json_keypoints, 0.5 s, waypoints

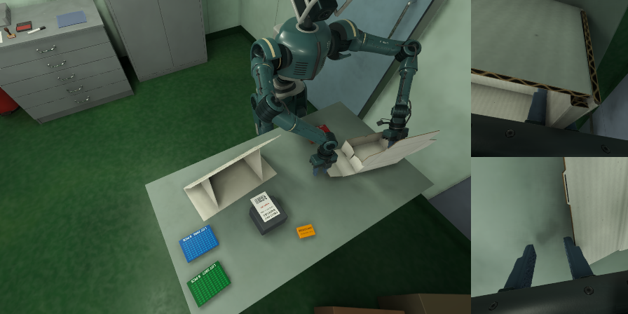R 519 -118 30, 18 4 -98, 14 99 7, 41. L 566 302 27, 50 -10 -86, 14 99 -3, 9. Base. Camera 852 -729 988, -50 24 -83, 41 91 1
{"right": {"points": [498.3, -123.1, 148.0, 515.2, -148.2, 28.0, 523.6, -88.4, 32.0]}, "left": {"points": [505.3, 313.7, 129.9, 567.7, 316.4, 26.4, 563.7, 287.3, 27.4]}, "base": [0.0, 0.0, 0.000]}

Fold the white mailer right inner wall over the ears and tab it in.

{"right": {"points": [500.8, -107.5, 206.3, 520.9, -118.1, 81.0, 529.0, -36.2, 104.5]}, "left": {"points": [504.0, 305.6, 129.9, 567.4, 308.5, 27.2, 563.6, 282.4, 27.5]}, "base": [-0.2, -0.2, 0.000]}
